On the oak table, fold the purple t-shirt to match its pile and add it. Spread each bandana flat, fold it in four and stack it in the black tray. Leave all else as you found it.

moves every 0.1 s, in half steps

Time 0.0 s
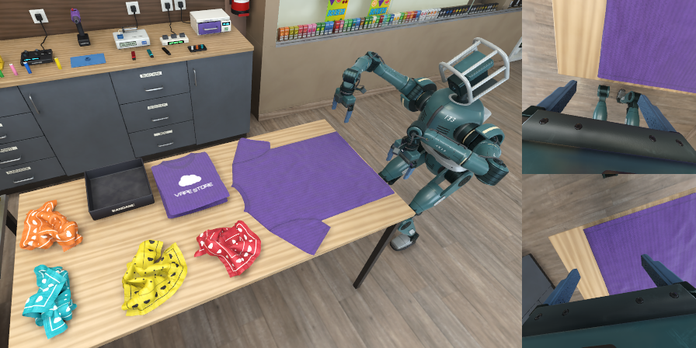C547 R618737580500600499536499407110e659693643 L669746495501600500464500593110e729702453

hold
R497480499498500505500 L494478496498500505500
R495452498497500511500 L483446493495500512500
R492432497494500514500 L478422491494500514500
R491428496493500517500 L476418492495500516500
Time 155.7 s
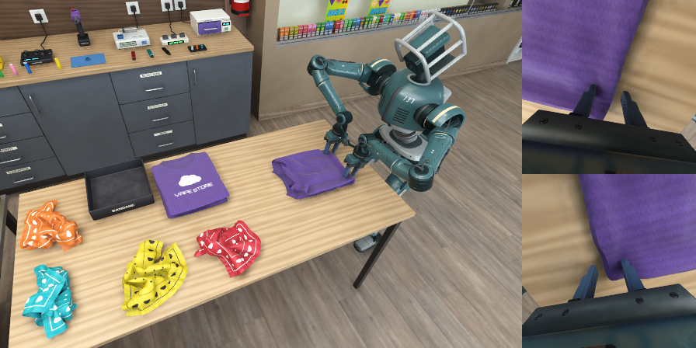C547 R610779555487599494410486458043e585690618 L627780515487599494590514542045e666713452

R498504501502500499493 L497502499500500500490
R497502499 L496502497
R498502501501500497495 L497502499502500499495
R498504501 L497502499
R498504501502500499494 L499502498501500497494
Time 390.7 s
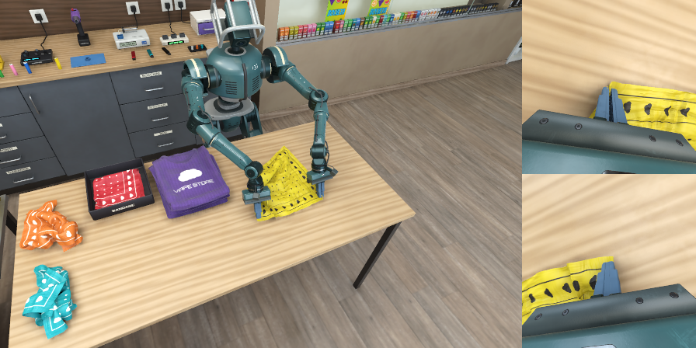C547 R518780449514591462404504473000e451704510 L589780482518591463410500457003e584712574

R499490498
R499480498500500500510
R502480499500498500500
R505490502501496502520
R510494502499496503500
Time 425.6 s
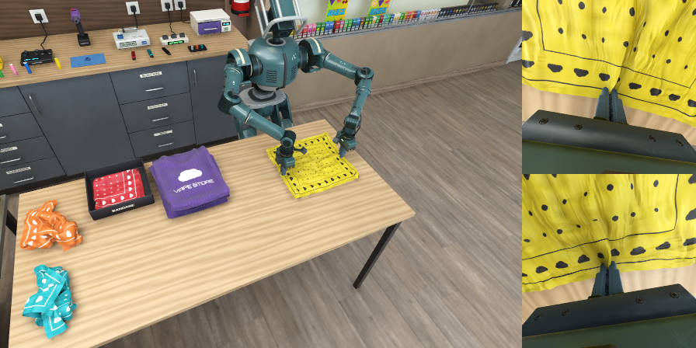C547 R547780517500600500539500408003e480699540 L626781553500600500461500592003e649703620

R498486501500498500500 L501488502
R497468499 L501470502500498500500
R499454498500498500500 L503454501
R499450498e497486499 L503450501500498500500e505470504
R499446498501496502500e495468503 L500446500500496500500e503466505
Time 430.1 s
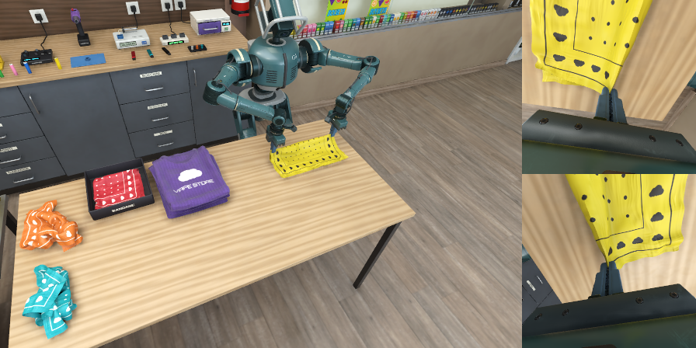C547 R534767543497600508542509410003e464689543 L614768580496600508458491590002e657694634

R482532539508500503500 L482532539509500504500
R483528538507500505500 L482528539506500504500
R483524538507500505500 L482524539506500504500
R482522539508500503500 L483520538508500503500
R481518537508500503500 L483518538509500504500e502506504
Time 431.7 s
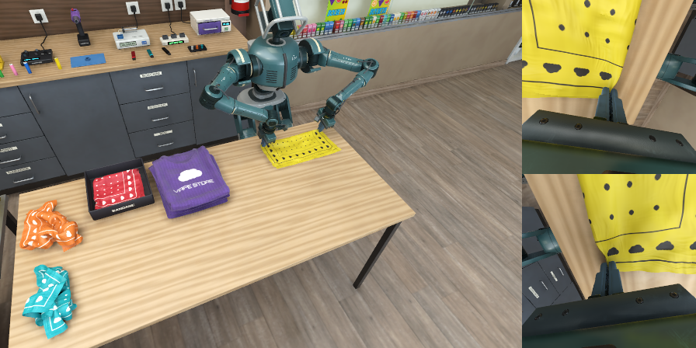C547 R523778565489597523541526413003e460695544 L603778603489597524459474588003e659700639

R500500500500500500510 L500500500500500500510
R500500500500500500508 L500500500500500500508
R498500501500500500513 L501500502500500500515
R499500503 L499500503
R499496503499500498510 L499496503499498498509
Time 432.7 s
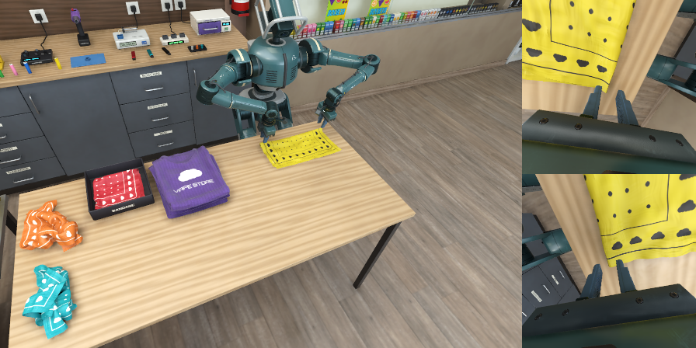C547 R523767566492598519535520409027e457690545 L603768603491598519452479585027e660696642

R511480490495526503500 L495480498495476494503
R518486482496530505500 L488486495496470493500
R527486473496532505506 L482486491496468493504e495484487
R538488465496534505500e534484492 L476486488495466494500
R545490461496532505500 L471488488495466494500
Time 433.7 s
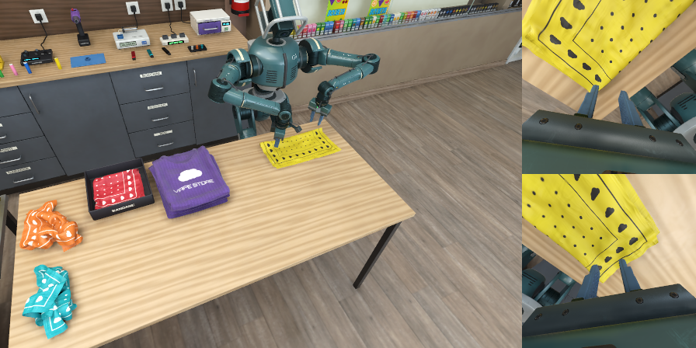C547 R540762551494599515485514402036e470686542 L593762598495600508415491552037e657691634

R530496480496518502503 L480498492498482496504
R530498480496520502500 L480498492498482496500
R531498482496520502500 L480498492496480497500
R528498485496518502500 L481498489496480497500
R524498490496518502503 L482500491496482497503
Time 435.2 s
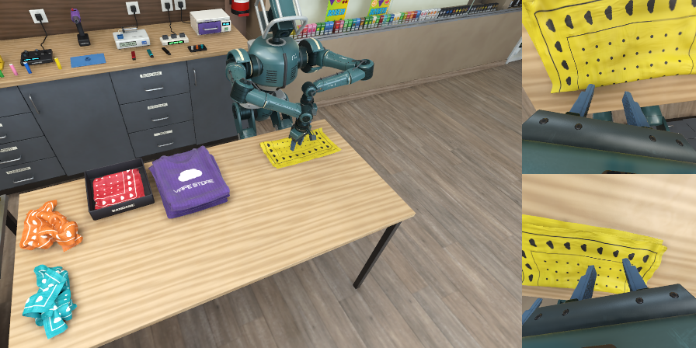C547 R564763548495599511429504430052e494685542 L575764589500600496400500491051e644690615

R546510510496530502500 L468510482496468500500
R542512512497530504500 L468510482496470500503
R540512513496528502500 L469512484495472498500
R539512514496526502503 L472512485495474498500
R534512514496524502500 L474512489496476500500
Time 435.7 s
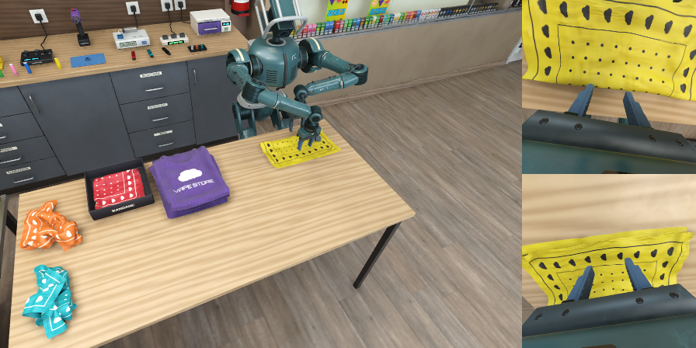C547 R575766551495599510413501451056e506686545 L566767585504600492407500464054e635692606

R530512514498520501500 L478510489496480500500
R518506509500512500500 L487506493497488499500
R506502504 L495502496498496501503
hold
L500500500500502500500
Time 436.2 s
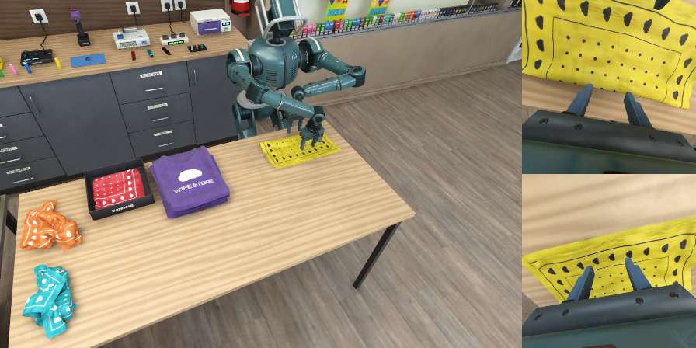C547 R579767553496599510409500458056e510687546 L564768583504599490410500457057e632694604

hold
hold
R498510501 L503510496
R497520504 L504522494e499504498
R496530506 L505530493
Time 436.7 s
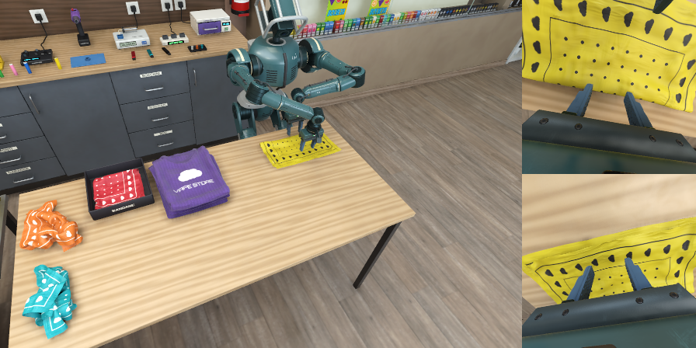C547 R578770553496599510409500458056e510688546 L565771582504599491409500458057e632694604

R496534506 L504532494
R498534505 L502534495
R499532503 L503534496
R500530500 L502530499
R500526500 L500524500
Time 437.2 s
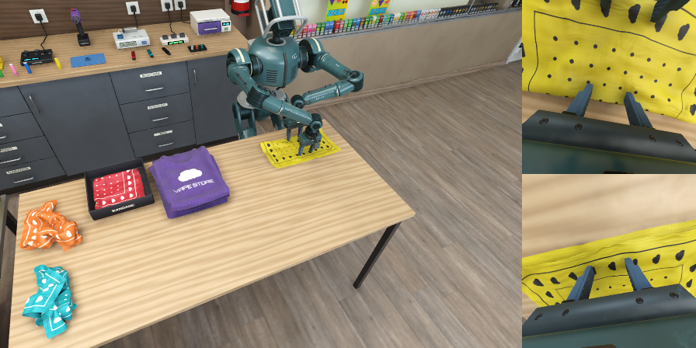C547 R578779554496599510409500458056e511693546 L565780581504599491409500458057e631700603

L498514501500500500497
R500504500 L501508502500500500509
hold
R500502500
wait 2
R500502500498500501496 L501502502500500500496
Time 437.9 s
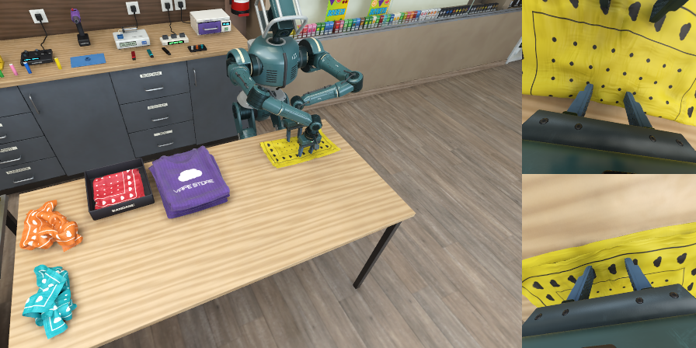C547 R578780554496599510409501458056e511694546 L565781581504599490409500458056e631701603

hold
hold
hold
R500502500500500500496 L500502500500500500496
hold
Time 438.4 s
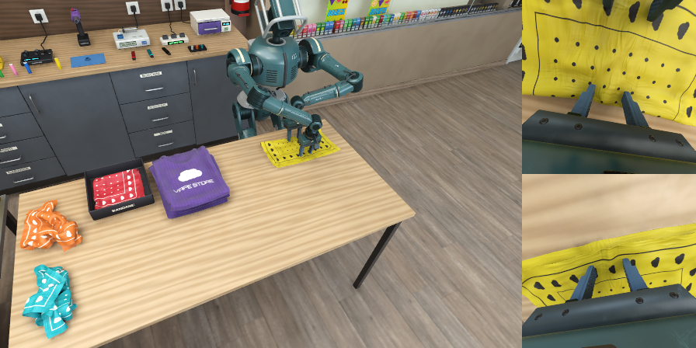C547 R578780554496600509409500458048e511694546 L565781582505599490409500458048e631701603

R497502499
R497502499501500502500
R499502498501500502497 L500502500501500502496
R500502500500500500497
hold
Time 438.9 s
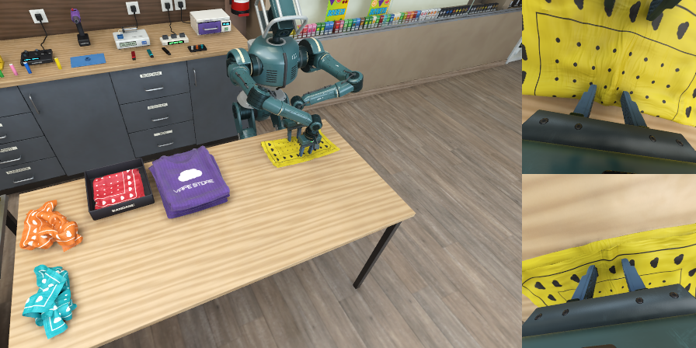C547 R578780554496599510409501458045e511694546 L565781582504599491409500458045e631701603

hold
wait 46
R500502500501500502496 L500502500500500500496
hold
hold
hold
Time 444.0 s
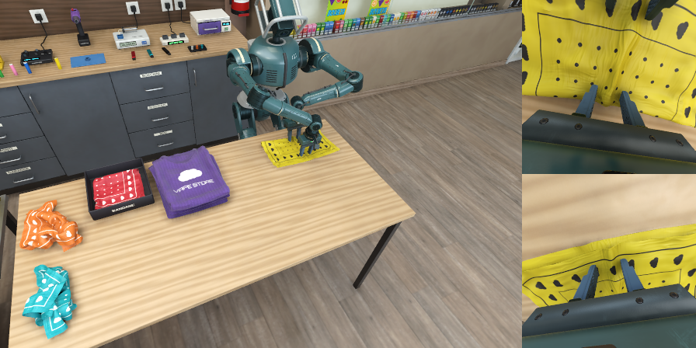C547 R578780554496599510409500458041e512694546 L565781582504599491409500458041e631701603

R497502499500500500496 L499502498500500500496
hold
hold
R500502500
R500502500500500500496 L500502500498500501496
hold
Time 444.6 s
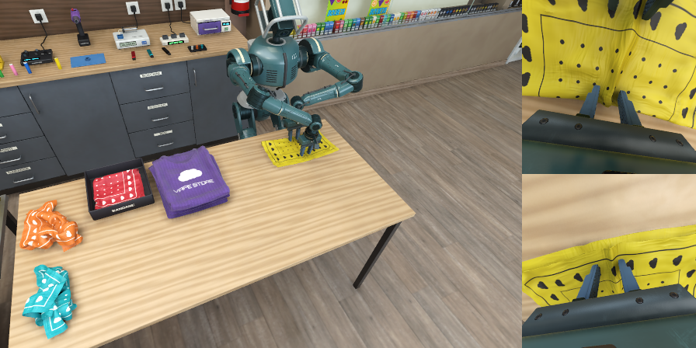C547 R578780554496599510409501458034e511694546 L565781582504599491409500458033e631701603

hold
hold
R500502500499500503496 L500502500500500500497
hold
R499502498500500500500
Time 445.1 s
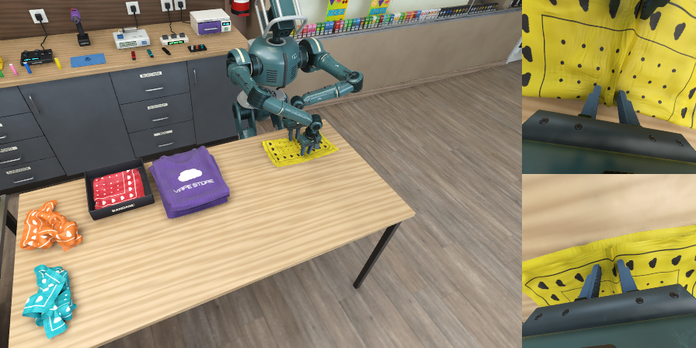C547 R578780554495599509409500458030e512694546 L565781582504599490409500458030e631701603

hold
R500502500500500500496 L500502500500500500495
R500502500
hold
hold
R500502500500500500496 L500502500500500500497
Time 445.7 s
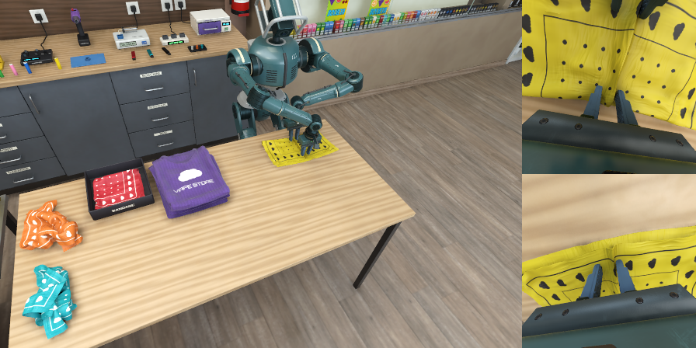C547 R578780554496599509409500458026e511694546 L565781582505599490409500458026e631701603

hold
hold
hold
R497502499501500502496 L500502500500500500495
hold
R500502500500500500500
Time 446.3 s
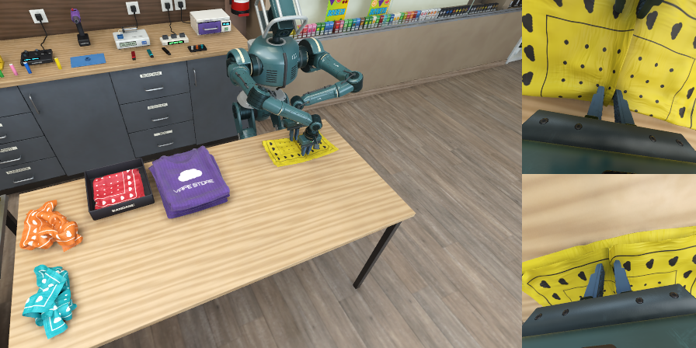C547 R578780554496599510409500458018e511694546 L565781581504599490409500458018e631701603

hold
R500502500500500500496 L501502502500500500496
hold
hold
hold
R500502500500500500496 L502502499502500499496
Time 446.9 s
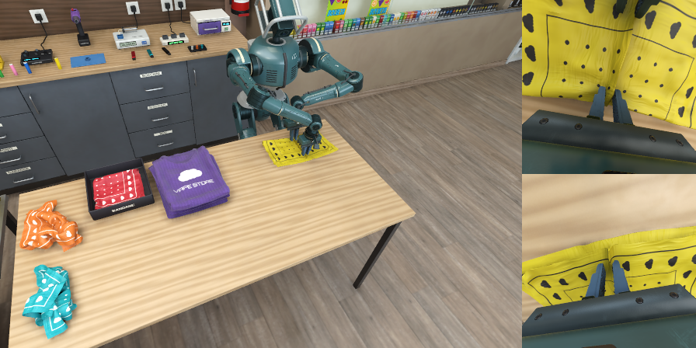C547 R578780554496599510409500458015e511694546 L565781582504599490409500458015e631701603

hold
hold
hold
R500502500500500500497 L501502502500500500497
hold
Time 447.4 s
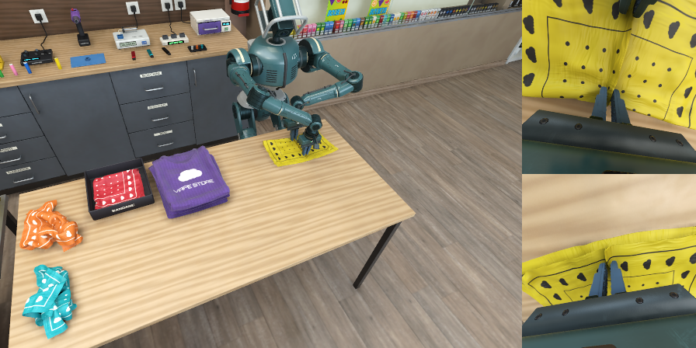C547 R578780554496599509409500458008e511694546 L565780582504599491409500458009e631701603

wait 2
R500502500500500500497 L500504500500500500497
hold
R502502499500500500504
hold
R500502500500500500495
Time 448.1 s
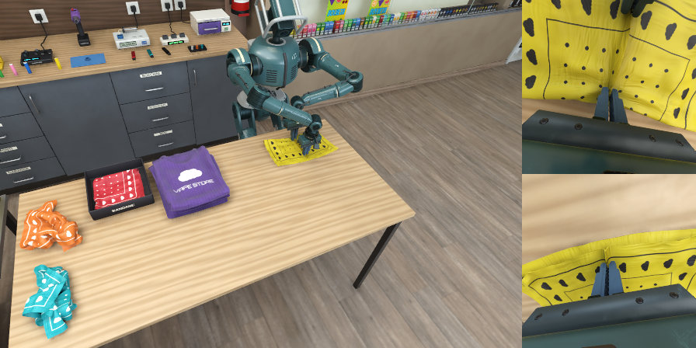C547 R578780554496599509409500458003e511694546 L565781582504599490409500458005e631701603

hold
hold
hold
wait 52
R502500499500500500510 L502498499
R502500499500500500515 L502494499
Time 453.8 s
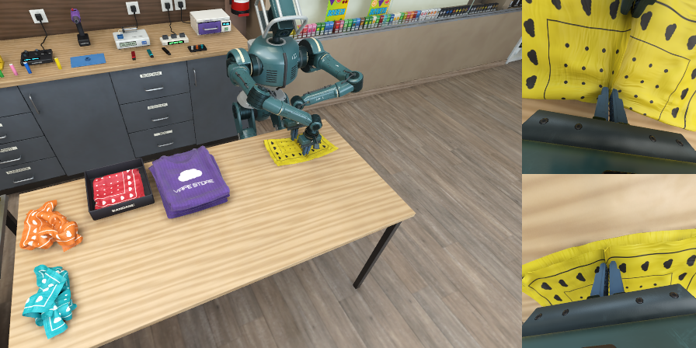C547 R578780554496599509409500458009e511694546 L565780581504599491409500458004e631701603

L502492499
R500500500500500500511 L499490498
L499488498
R500500500500500500507 L502488499
L502490499
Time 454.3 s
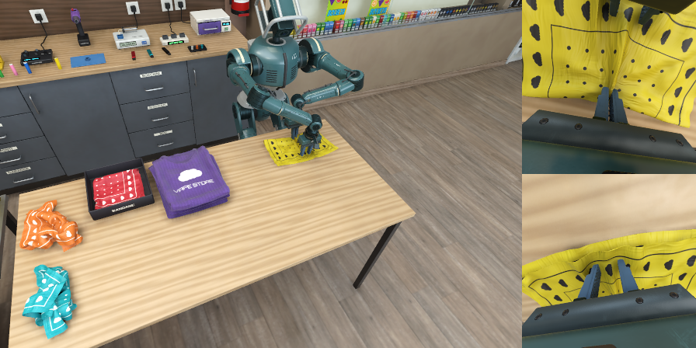C547 R578780554496599509409500458032e511694546 L566777581504599491409500458004e632699603

R500500500500500500507 L502492499
L501490497
R500502500500500500507 L499490498
L500490500
R500500500500500500507 L500490500
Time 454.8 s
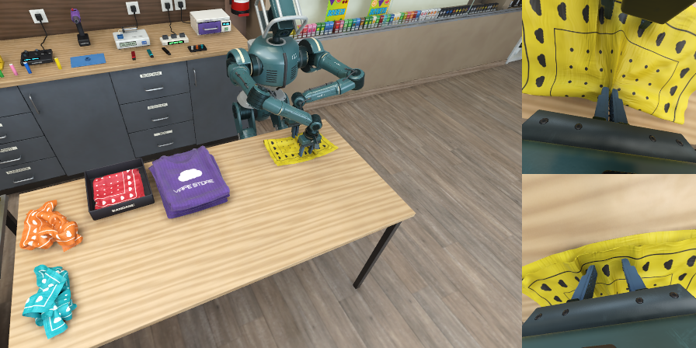C547 R578780554496599509409500458050e511694546 L566775581504599490409500458004e632698604

L502490499
R500502500500500500507 L502490499
L501490497
L499490498
hold
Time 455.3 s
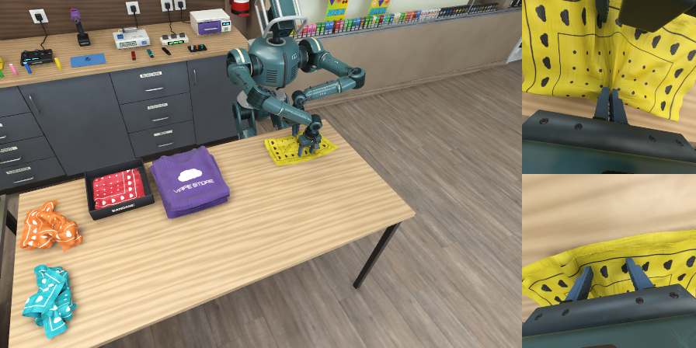C547 R578780554496599509409500458060e511694546 L566772580504599490409500458004e633696604

hold
hold
hold
R500492500500500500497
R500486500
R502482499
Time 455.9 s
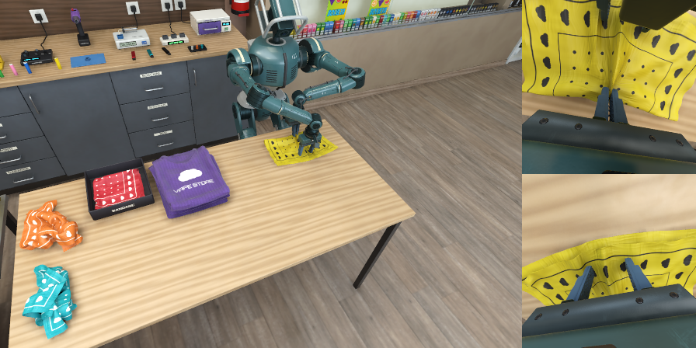C547 R578778554496599509409500458057e511693546 L566772580504599491409500458004e633696604

R502482499
R504488495 L500504500
R507494492 L500508500
R512496489500500500497 L500510500
R514496488500500500495 L500510500e496496497
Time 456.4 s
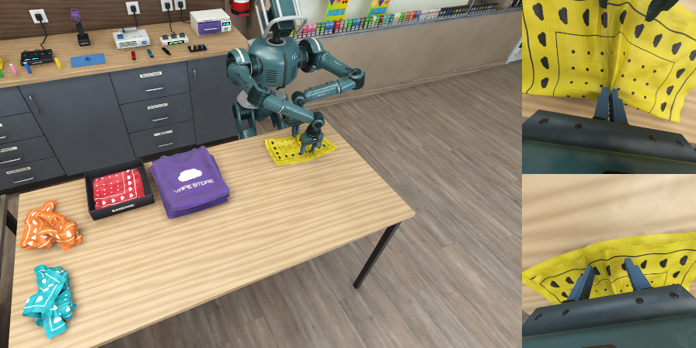C547 R580775552496599509409500458052e512692546 L566774580504599491409500458004e632697604

R516496487 L500508500e496496497
R513496486 L502508499
R511496487 L502510499
R511496490 L500508500
R506498495 L500506500
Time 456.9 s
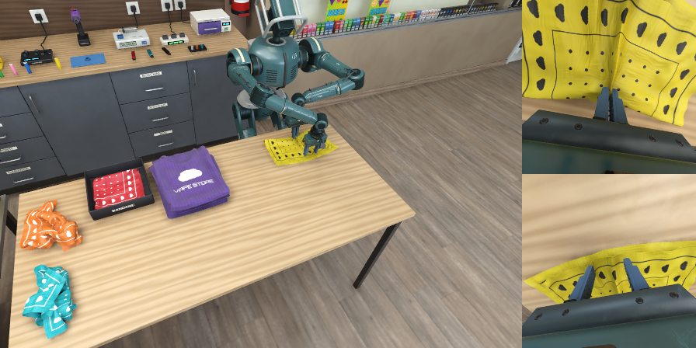C547 R583774549496599509409500458052e515693547 L566776580504599491409500458004e632697603

L500502500
hold
hold
R502506499
R504514498
R504520498
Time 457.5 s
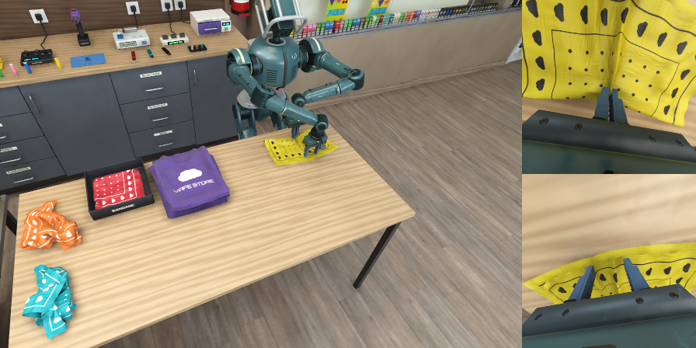C547 R584776549496599509409500458052e515694547 L566776580504599491409500458004e632697603

R502522499
R500520500
R499518498
R499510498
R500504500500500500497
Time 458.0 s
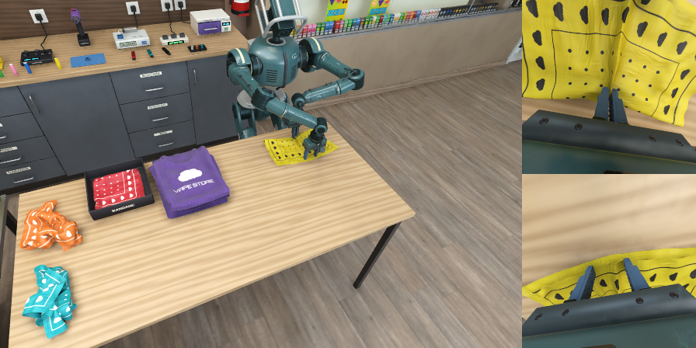C547 R584780549496599509409500458052e516697548 L566776580504599490409500458004e632697603

R500504500500500500496
R500502500500500500490
hold
R498502501501500502510
hold
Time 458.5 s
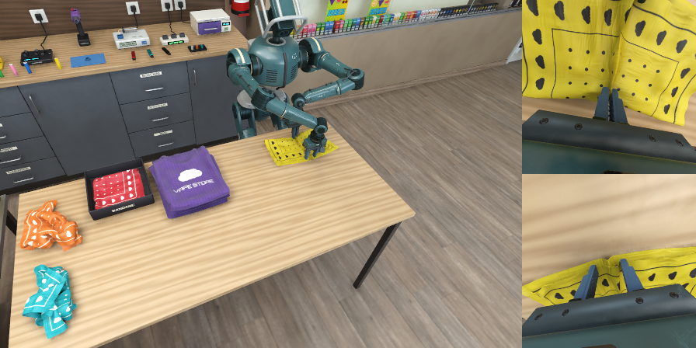C547 R584780549496599510409500458045e516697548 L566776580504599491409500458004e632697603

hold
hold
R500502500500500500495
hold
hold
hold
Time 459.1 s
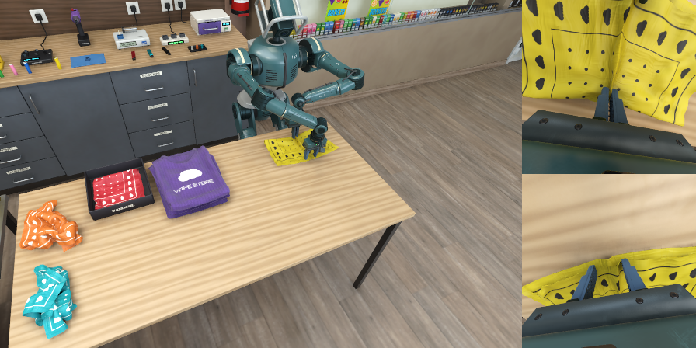C547 R584780549496599510409500458046e516697548 L566776580504599491409500458004e632697603

R498502501500500500497
hold
hold
R499502498500498500496
hold
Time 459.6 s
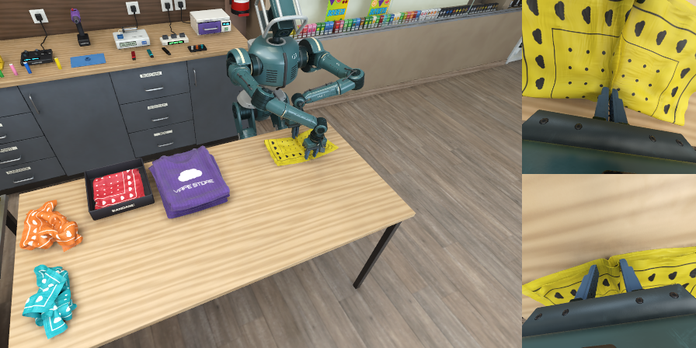C547 R584780549496599510410501457039e516697548 L566776580504599490409500458004e632697603

hold
hold
R500502500500502500496
hold
hold
hold
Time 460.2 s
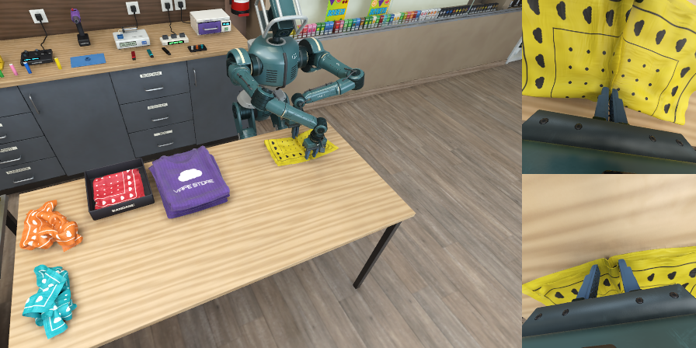C547 R584780549496599510409501458035e516697548 L566776580504599490409500458004e632697603

R500502500499500503496
hold
R500502500500500500500
hold
hold
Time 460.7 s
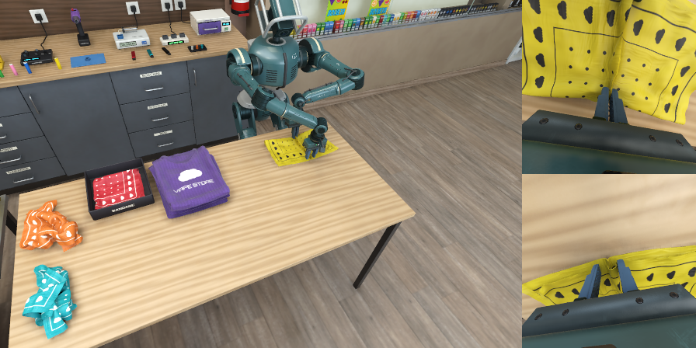C547 R584780549496599509409500458031e516697548 L566776580504599490409500458004e632697603

R498502501500500500496
hold
hold
hold
R500502500500500500496
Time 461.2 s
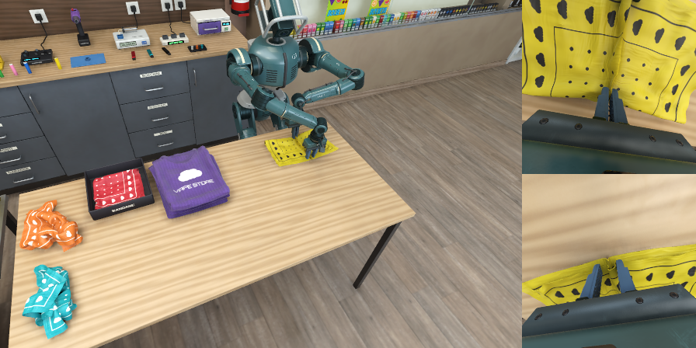C547 R584780549496599509409500458023e516697548 L566776580504599491409500458004e632697603

hold
R500502500500500500496
hold
R499502498501498502496
hold
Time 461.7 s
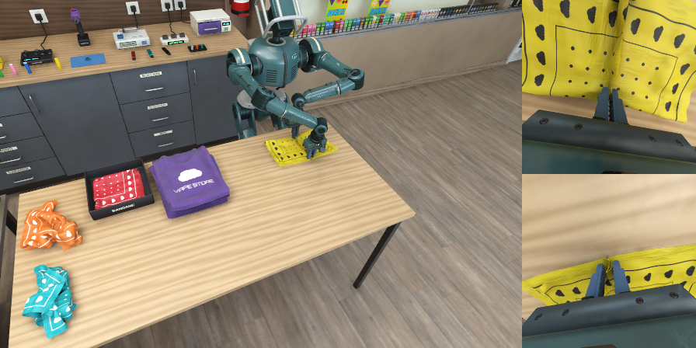C547 R584780549496599510410500457016e516697548 L566776580504599490409500458004e632697603

R500502500500500500500
hold
R498502501500500500496
hold
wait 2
R500502500500500500497
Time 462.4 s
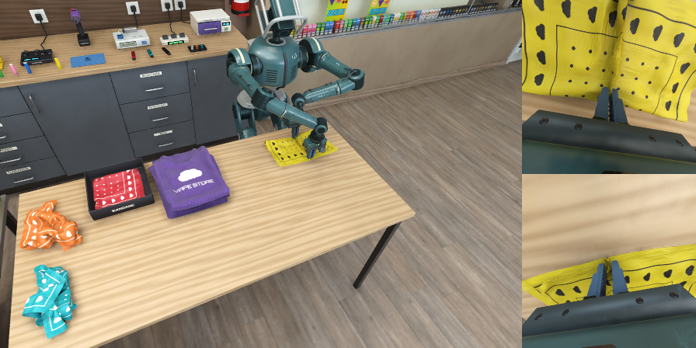C547 R584780549496599510410500457012e516697548 L566776580504599491409500458004e632697603

hold
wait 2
R500502500500500500497
hold
R500502500500500500503
hold
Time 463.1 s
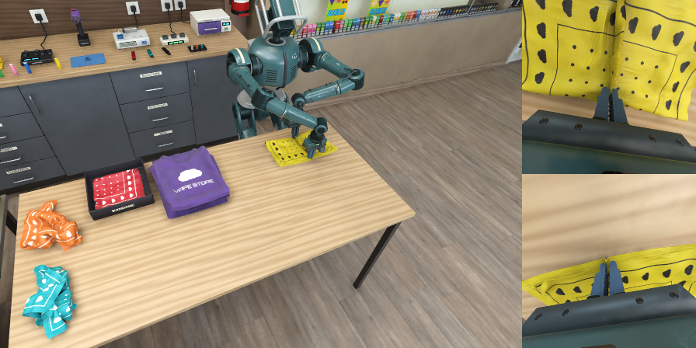C547 R584780549496599509410500457005e516697548 L566776580504599490409500458004e632697603

R500502500500500500495
hold
hold
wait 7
R497490499 L500488500
R496476497 L501474502
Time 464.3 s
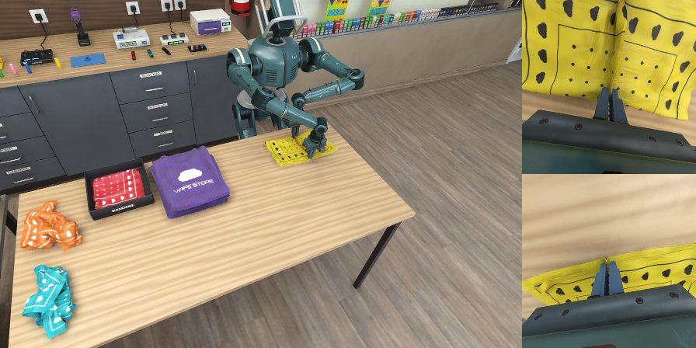C547 R584779549496599510410500457004e516696548 L566775580504599491409500458004e632697604

R498464496 L502466504
R498460496 L504466503
R496458497 L503464501
R496456497 L502460504
R496456497 L502456504
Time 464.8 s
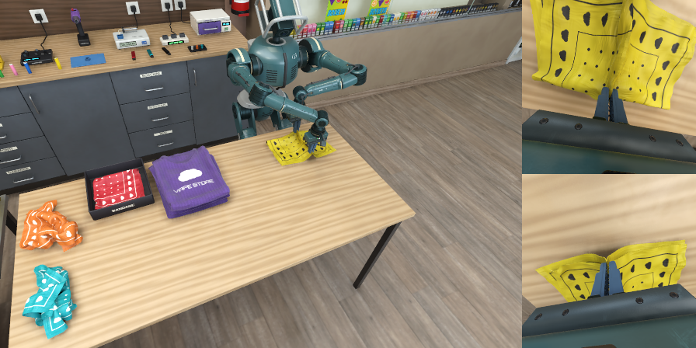C547 R583769548496599509410500457004e513690547 L566765581504599490409500458004e634691605

R499452498 L503456501
R499450498 L503454501
R499448498 L501452502
R500446500 L501450502e500466509
R501444502e497466508 L503448501
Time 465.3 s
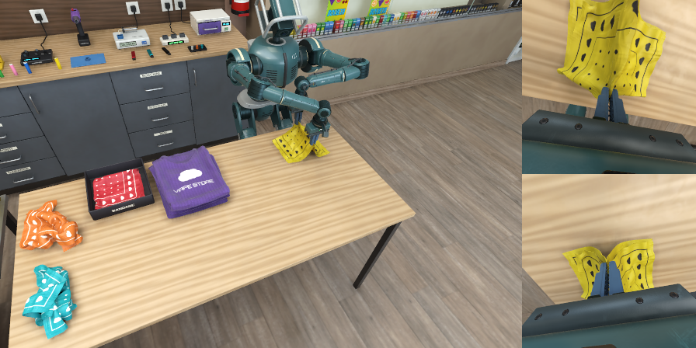C547 R583755547496599509410500457004e511683547 L567752581504599490409500458004e635684607

R501442502 L503446501
R503440501 L500446500
R503442501 L502446499
R503442501 L503446501
R504442503 L504446503
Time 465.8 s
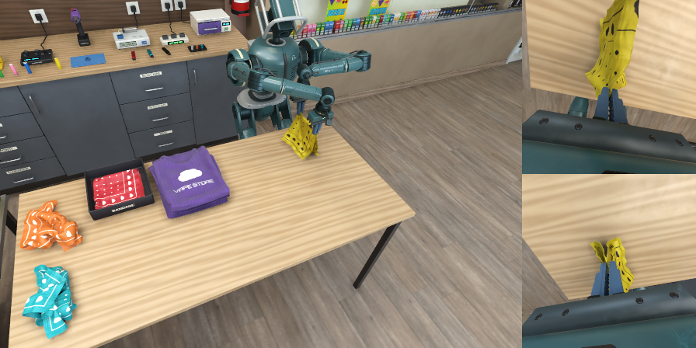C547 R583739547496599509410500457004e510675549 L567737581504599490409499458004e636676611

R505440502 L506444504
R509438504 L512442505
R514436506 L518440509501500497500
R521440510 L523448510
R524448512500502500500 L526460511
